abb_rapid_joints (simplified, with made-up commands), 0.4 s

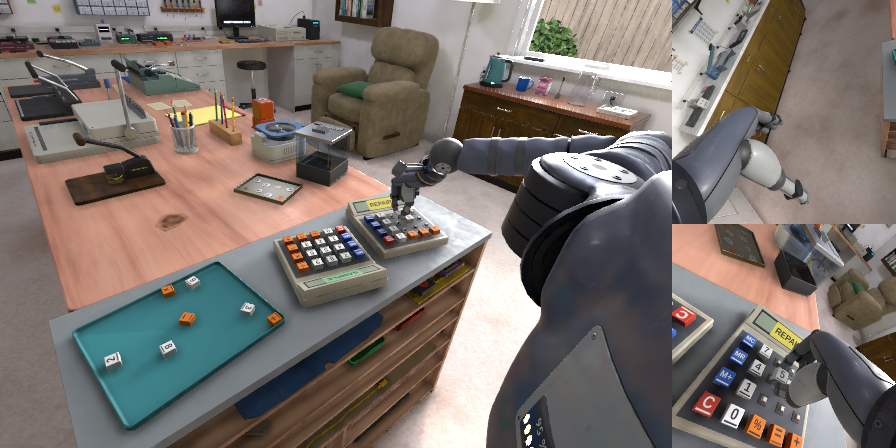R joints 94 131 -109 109 54 -48 49, 216 -687 65, 0 0 -100, 56 -83 1, 7, tips 15 31 124, 15 62 125, 7 45 63, -10 42 56, -22 42 51. L joints 87 51 -61 120 68 -99 61, 503 197 294, 0 0 -100, -100 0 0, 96, tips 15 12 123, 21 -106 124, 4 -106 125, -13 -107 122, -28 -104 102. Torso joints 618. Base. Camera 255 123 534, 13 -83 -55, -98 -19 6
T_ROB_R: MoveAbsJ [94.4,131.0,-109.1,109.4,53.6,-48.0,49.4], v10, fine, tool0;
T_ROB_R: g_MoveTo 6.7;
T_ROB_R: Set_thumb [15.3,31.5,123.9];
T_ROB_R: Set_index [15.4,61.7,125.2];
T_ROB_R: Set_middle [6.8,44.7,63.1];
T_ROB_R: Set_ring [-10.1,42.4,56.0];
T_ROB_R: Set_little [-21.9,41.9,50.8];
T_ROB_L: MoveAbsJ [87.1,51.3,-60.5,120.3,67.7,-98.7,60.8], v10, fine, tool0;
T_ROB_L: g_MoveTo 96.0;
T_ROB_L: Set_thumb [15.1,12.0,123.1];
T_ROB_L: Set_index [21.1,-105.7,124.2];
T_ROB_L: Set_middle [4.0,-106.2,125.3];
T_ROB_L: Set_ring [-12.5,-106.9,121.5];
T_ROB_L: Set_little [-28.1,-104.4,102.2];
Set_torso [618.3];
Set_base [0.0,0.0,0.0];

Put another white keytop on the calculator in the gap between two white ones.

T_ROB_R: MoveAbsJ [95.5,130.2,-112.8,108.1,51.0,-45.7,51.3], v50, fine, tool0;
T_ROB_R: g_MoveTo 0.0;
T_ROB_R: Set_thumb [15.3,40.5,120.9];
T_ROB_R: Set_index [16.3,51.7,122.2];
T_ROB_R: Set_middle [6.8,44.2,63.3];
T_ROB_R: Set_ring [-10.2,42.6,55.8];
T_ROB_R: Set_little [-21.4,41.4,51.1];
Set_base [0.1,0.0,0.0];
